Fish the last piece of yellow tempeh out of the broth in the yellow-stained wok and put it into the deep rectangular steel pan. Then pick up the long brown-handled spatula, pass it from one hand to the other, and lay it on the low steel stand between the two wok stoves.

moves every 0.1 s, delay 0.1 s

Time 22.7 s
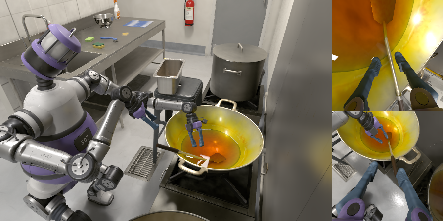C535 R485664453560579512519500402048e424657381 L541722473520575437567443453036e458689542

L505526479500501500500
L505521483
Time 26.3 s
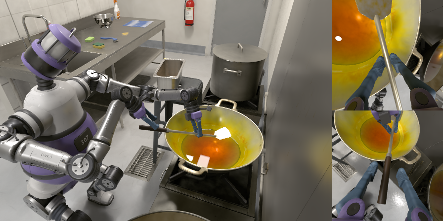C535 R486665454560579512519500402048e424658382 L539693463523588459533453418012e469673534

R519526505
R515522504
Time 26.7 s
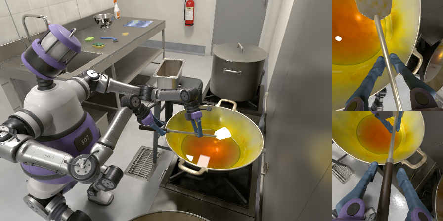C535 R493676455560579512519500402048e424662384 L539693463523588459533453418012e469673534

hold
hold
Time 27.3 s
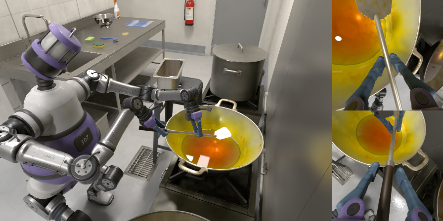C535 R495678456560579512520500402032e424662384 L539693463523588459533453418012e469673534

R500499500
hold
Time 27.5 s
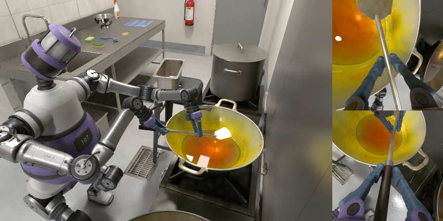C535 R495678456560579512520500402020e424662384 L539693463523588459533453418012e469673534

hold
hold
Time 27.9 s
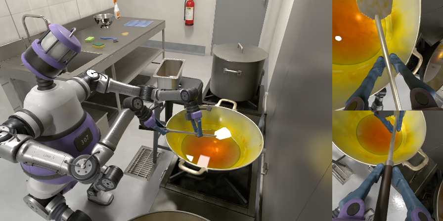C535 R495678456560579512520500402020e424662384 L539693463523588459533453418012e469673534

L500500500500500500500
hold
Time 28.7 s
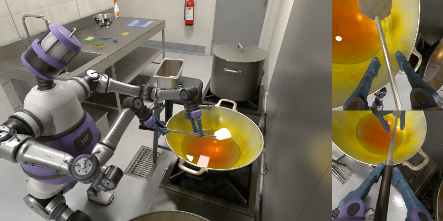C535 R495678456559580512520500402020e424662385 L538691465524588459533453418040e469672536

R507504472500506497500 L486463518500500500540
R510506460500508496500 L479464519500500500540
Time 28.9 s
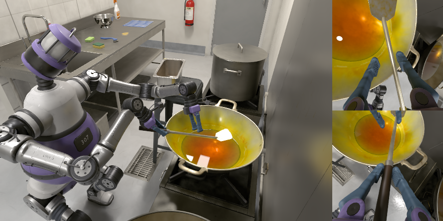C535 R496678453561579511517500402020e423663382 L536684468524588459533453418052e469670538

R512508453501510495500 L471470519500500501522
R513510451501511495500 L464477518
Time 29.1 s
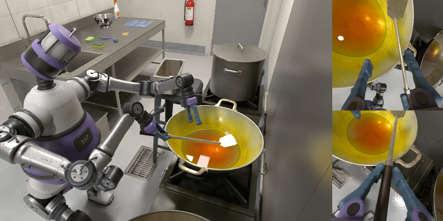C535 R498680444563577507511500401020e421664377 L532676472524588459532452418080e469668542

R514512451500511495500 L462484517
R514514451499512495500 L465489514
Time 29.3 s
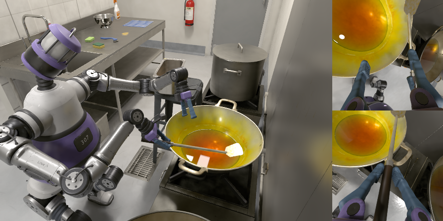C535 R500682433566575502503500400020e418666371 L524670476524588459533453418100e467668548

R513521455500512496500 L471492510e492495522
R512530462500510497500 L479494507e494492519
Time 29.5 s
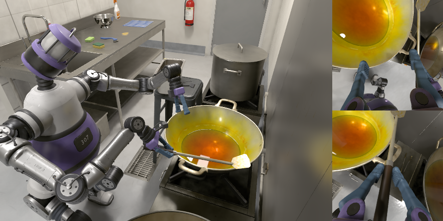C535 R503685422569573496494500400020e416668366 L516668480524588459533453418100e465669553

R511538473500509498500e492513494 L488496505e496495511
R509546484500508500500e496509500
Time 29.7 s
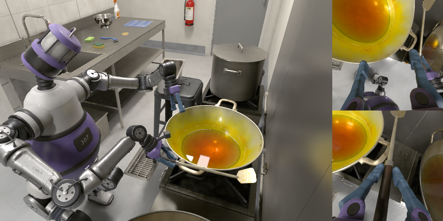C535 R506692414569571490486500401020e413671364 L512666482524588459533453418100e464667557

R508549494500506501500e500505505 L499500500
R507549498500505501500e502504508
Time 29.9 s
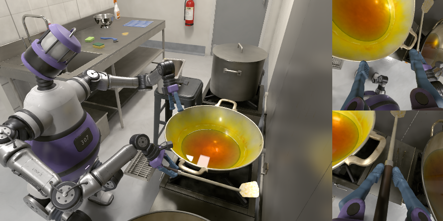C535 R508702410568572486479500402020e412673364 L510666482524588459533453418100e463666558

R506547500500504501500e505501510
R506546502501504501500e505504514
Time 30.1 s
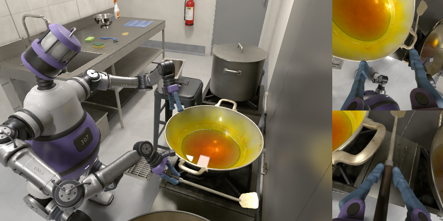C535 R510713409566573483475500403020e413674366 L510666482523588459533453418100e463666558

R506543503501504501500e507503517
R505541503500504501500e506504519
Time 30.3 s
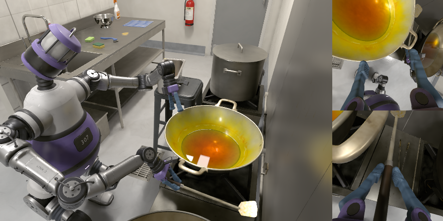C535 R511724409565574481472500404020e414675369 L510666482523588459533453418100e463666558

R505532502500503501500e506502517
R503523503e504501513
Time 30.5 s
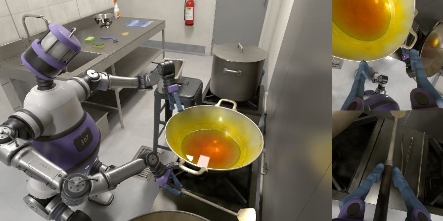C535 R513733410563575479469500405020e416675373 L510666482523588459533453418100e463666558

R502513501500501500500e502501508
hold
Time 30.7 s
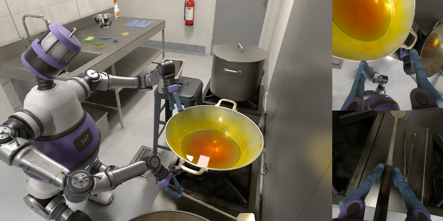C535 R513739410562576479468500405020e417675376 L510666482523588459533453418100e463666558

hold
hold
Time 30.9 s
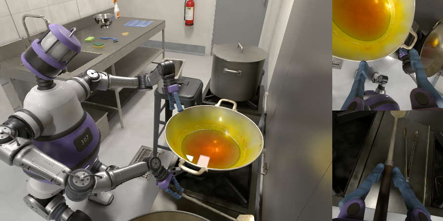C535 R514740410561576479467500405020e417676378 L510666482523588459533453418100e463666558

R500499500
R500504501
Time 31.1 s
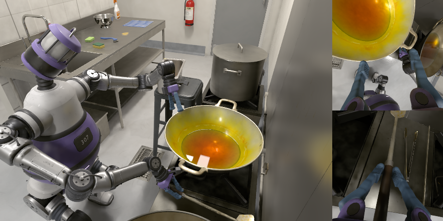C535 R513740410561576479467500405020e417676377 L510666482523588459533453418100e463666558

R501512501
R500521502e501503509
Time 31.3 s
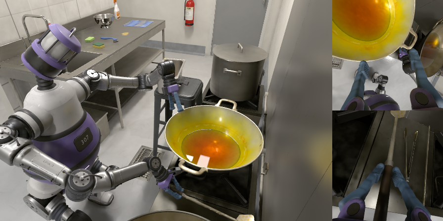C535 R514741410561576479467500405020e417676378 L510666482523588459533453418100e463666558

R498527502e501504511
R497529502e498510512
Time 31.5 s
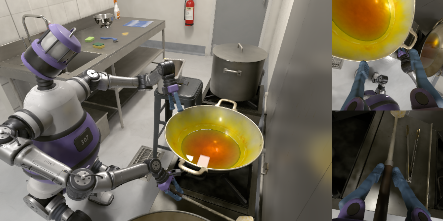C535 R514746411561576479467500405020e417677380 L510666482523588459533453418100e463666558

R495531502e498510513 L500500500
R495529502e499507514
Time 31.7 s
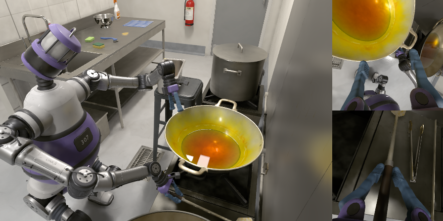C535 R513752411562576479467500405020e417679383 L510666482523588459533453418100e463666558

R496525501e498508513
R497520501
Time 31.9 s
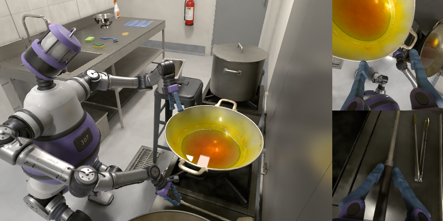C535 R512759412562575478467500405020e417681386 L510666482523588459533453418100e463666558

R498516500
R499510500
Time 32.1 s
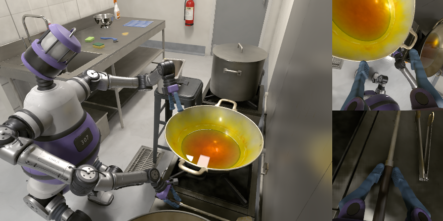C535 R511763412562576478467500405020e416683389 L510666482523588459533453418100e463666558

hold
hold
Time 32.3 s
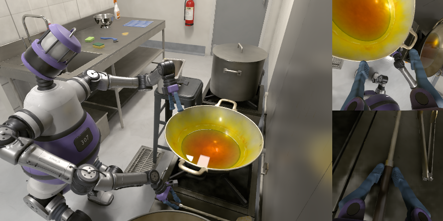C535 R511766412562576479468500405020e416684391 L510666482523588459533453418100e463666558

hold
R500500500500500500524
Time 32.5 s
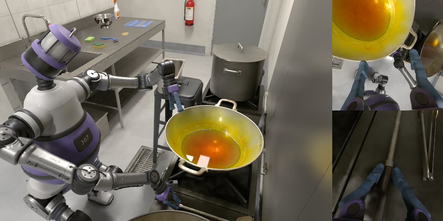C535 R511766412562576478467500405020e416684391 L510666482523588459533453418100e463666558

hold
hold
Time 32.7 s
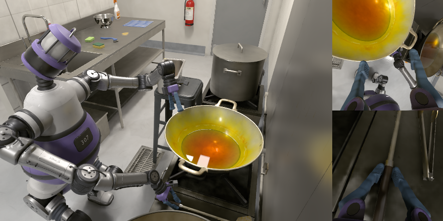C535 R511766412562576478467500405020e416684391 L510666482523588459533453418100e463666558

hold
R500500501
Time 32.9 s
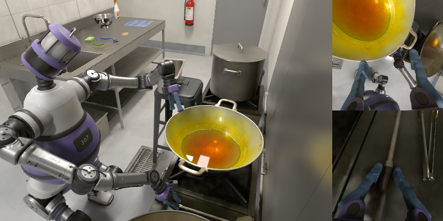C535 R511766412562576478467500405038e416684391 L510666482523588459533453418100e463666558

hold
R500495500
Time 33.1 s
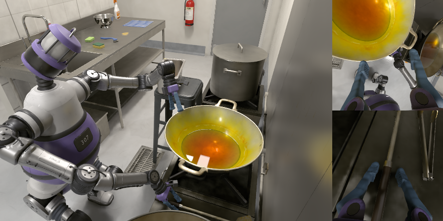C535 R511766412562576479467500405044e416684391 L510666482523588459533453418100e463666558

R500486500
R499475500500500500540
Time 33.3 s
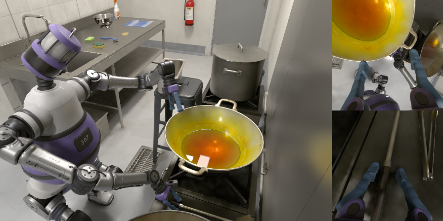C535 R511765412562576479468500405044e416684390 L510666482523588459533453418100e463666558

R498465499500500500540
R494459498501500502540
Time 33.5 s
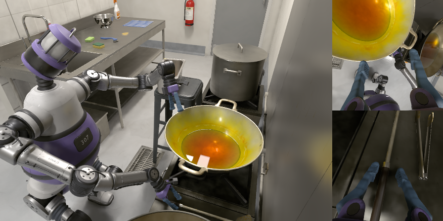C535 R511760412562575478467500405044e417681386 L510666482523588459533453418100e463666558

R489456498501500503540
R486455498501500504524
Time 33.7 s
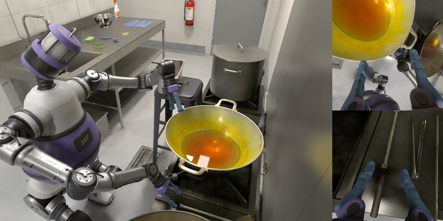C535 R510751412561576479468500405076e417677379 L510666482523588459533453418100e463666558

R484455497501500504500e500473473
R485458497501500504500e500474478
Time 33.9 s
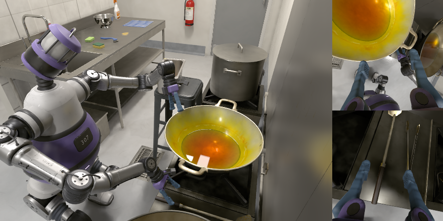C535 R507741411559578480468500405084e417672372 L510666482523588459533453418100e463666558

R487464498501500504500
R490471499501500504500
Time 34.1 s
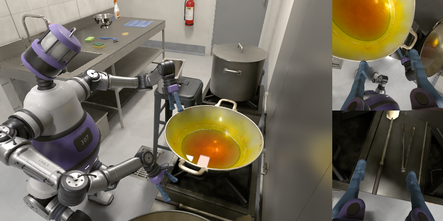C535 R503731411557579480468500405100e417666367 L510666482523588459533453418100e463666558

R493479498
R495488499
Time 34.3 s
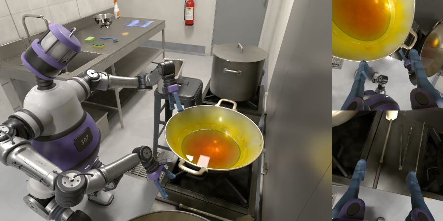C535 R501724410555581481468500405100e416662364 L510666482523588459533453418100e463666558

R498495500
hold
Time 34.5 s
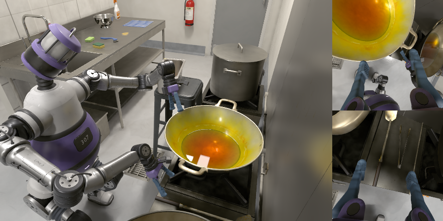C535 R500721410555582481468500405100e416661363 L510666482523588459533453418100e463666558

hold
hold
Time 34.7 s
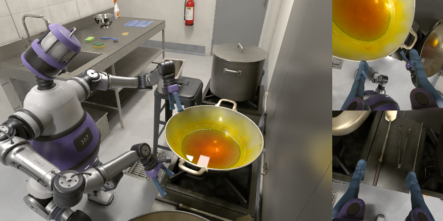C535 R499721410555582481468500405100e416660363 L510666482523588459533453418100e463666558

R500500500
hold
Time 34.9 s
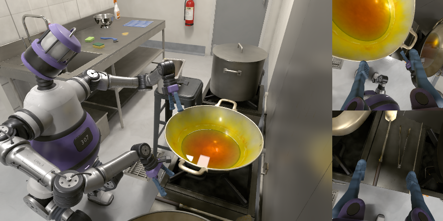C535 R499721410555582481468500405100e416660363 L510666482523588459533453418100e463666558

hold
hold
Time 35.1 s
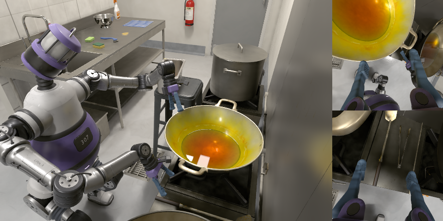C535 R499721410555582481468500405100e416660363 L510666482523588459533453418100e463666558

hold
hold
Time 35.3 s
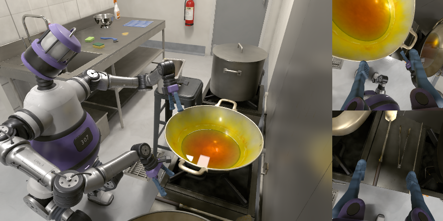C535 R499721410555582481468500405100e416660363 L510666482523588459533453418100e463666558

hold
hold
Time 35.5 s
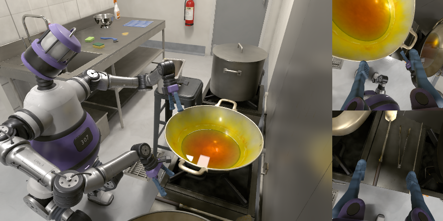C535 R499721410555582481468500405100e416660363 L510666482523588459533453418100e463666558

hold
hold
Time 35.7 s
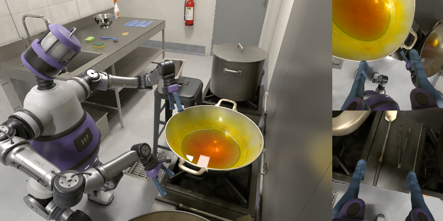C535 R499721410555582481468500405100e416660363 L510666482523588459533453418100e463666558

hold
hold
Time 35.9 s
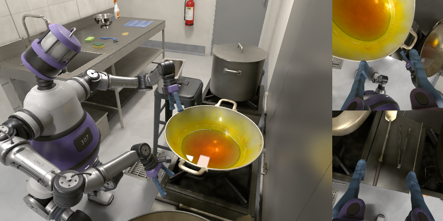C535 R499721410555582481468500405100e416660363 L510666482523588459533453418100e463666558

done
